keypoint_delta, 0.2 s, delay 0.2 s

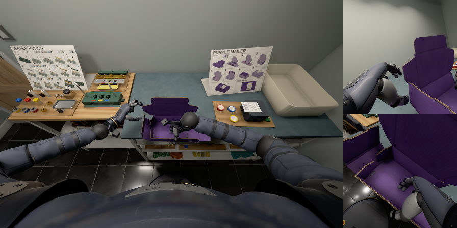R 15 636 260, -16 90 -40, -16 37 91, 64, tips 15 7 125, 24 86 125, 6 86 124, -9 40 66, -21 39 59. L -176 551 376, 64 65 41, -16 63 -76, 58, tips 15 -10 124, 23 -84 126, 6 -83 125, -10 -40 66, -22 -39 60. Base. Head 0 57. Camera 1548, 0 84 55, 100 0 0

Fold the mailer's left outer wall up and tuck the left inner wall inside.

R501511504503493486500504503t499503500i500500500m500525500r500500500l500500500 L492578519539467498534461481t500500501m500500500r500500500l500500500 B500500500
